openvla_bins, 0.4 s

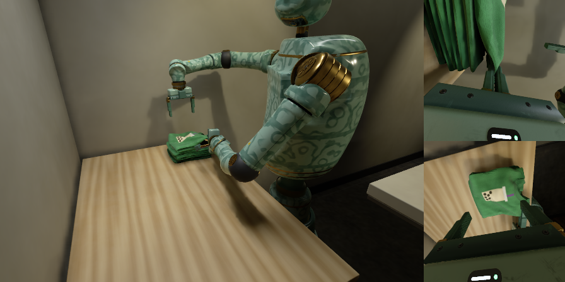R -152 -147 1153, 6 92 38, 90 -21 38, 108. L -14 -20 1154, -23 -20 95, -2 -98 -21, 4. Base. Camera 560, 0 -92 -40

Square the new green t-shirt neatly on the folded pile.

128 128 128 128 128 128 251 127 137 132 129 129 125 8 128 128 128
